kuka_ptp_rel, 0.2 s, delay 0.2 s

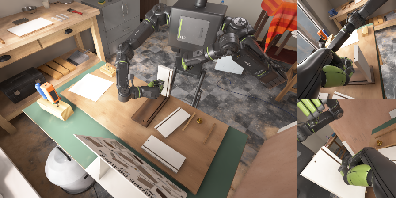R joints 61 23 -74 57 146 -101 -18, 382 -62 985, -98 14 -15, 14 99 0, 0, tips 35 65 102, 21 42 63, 5 40 64, -10 37 59, -22 37 55. L joints 69 42 -48 118 101 -76 -2, 367 53 1108, -13 -18 -97, -23 96 -15, 0, tips 35 -65 102, 20 -42 64, 5 -40 64, -10 -38 59, -22 -38 55. Torso joints 446. Base. Camera 1025 149 1594, -61 -27 -74, -42 91 1

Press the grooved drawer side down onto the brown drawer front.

L: PTP_REL {A1 0.53, A2 -3.64, A3 -1.36, A4 -0.59, A5 -0.44, A6 -0.58, A7 -4.60}
